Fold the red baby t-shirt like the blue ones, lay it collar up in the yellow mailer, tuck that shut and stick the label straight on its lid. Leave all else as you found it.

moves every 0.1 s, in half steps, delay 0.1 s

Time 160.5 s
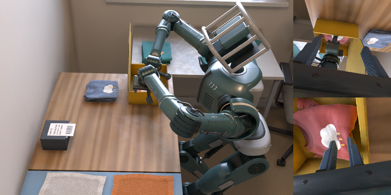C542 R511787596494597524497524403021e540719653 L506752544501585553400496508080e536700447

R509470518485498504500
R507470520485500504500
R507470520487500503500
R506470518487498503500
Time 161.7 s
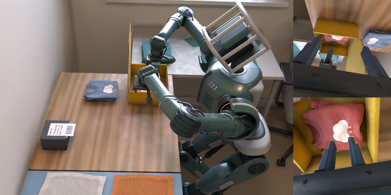C542 R515776604491599506498506400034e557721666 L506752544501585553400496508080e536700447

R519488515497500487540
R521486514496500485540
R522486516496500485540
R521486517496500485540
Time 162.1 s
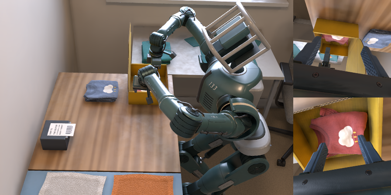C542 R519773607502600503499504400070e560722668 L506752544501585553400496508080e536700447

R521488517497502487540
R521486517499500486500
R522486516498500484500
R521486517496500485500
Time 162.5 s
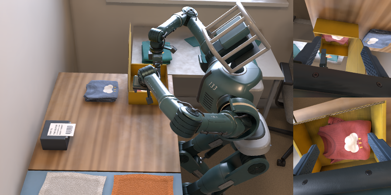C542 R524770611512599502499502400106e562723669 L506752544501585553400496508080e536700447

R521486517497500487500
R519486515497500487500
R512492509498500491500
hold
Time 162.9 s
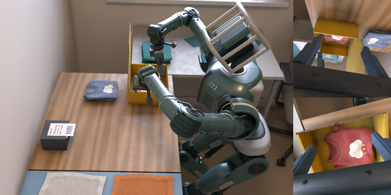C542 R527767614521598499499500400110e565724670 L506752544501585553400496508080e536700447

hold
R502508493501502502460
R503516488501502502460
R505520484501500504460
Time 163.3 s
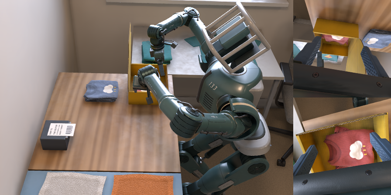C542 R528769612520598500498500400096e564724670 L506752544501585553400496508080e536700447

R506520485501500504460e500498500
R505518486499500506460e503496500
R503518485501500504460
R505518484500500503460
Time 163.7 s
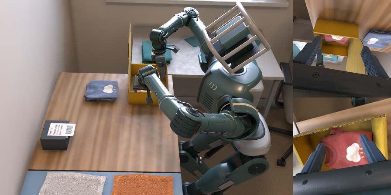C542 R529773609517599500498501400060e564724670 L506752544501585553400496508080e536700447

R506518485500500503462
R505518486499500506500
R503518485
R505518486500500503500
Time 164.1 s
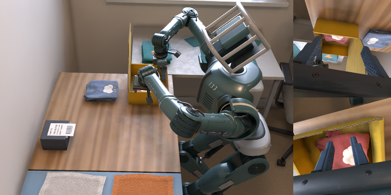C542 R530777606514599500498500400024e562724669 L506752544501585553400496508080e536700447

R505520486501500504500
R506520485501500504500
R503518485501500504500
R503524490500500503500
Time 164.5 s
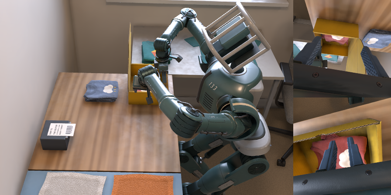C542 R531781603511599501498501400022e560725669 L506752544501585553400496508080e536700447

R502532496
R502536499
R502534499
R502534499
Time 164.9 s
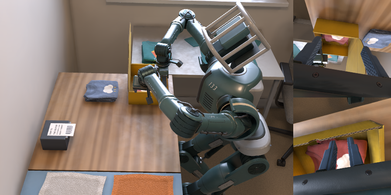C542 R531788602511599500498501400022e559727669 L506752544501585553400496508080e536700447

R502534499
R502534499
R502534499e496506501
R502530499e495500496
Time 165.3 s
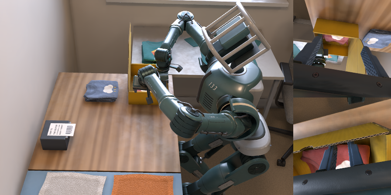C542 R531796602511599500498501400022e558729668 L506751544501585553400496508080e536699447

R500524500e496502498 Le502496503
R500520500
R500520500
R500522500
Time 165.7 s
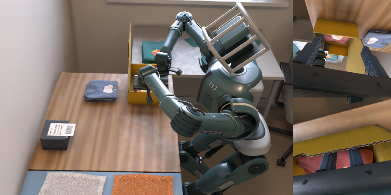C542 R531801602511599500498500400022e557730668 L506751544501585553400496508080e536699447

R500520503
R500512507
R500504513
R499500516
